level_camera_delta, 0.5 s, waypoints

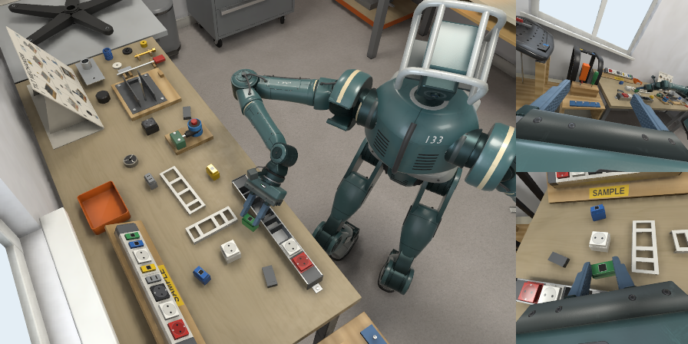R -43 1041 655, -47 70 -54, -75 0 66, 38. L 631 857 349, -98 7 -20, -21 -15 97, 110. Base. Camera 1893, -2 78 62, 100 2 0

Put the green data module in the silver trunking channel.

R493484566499432500494 B500500500
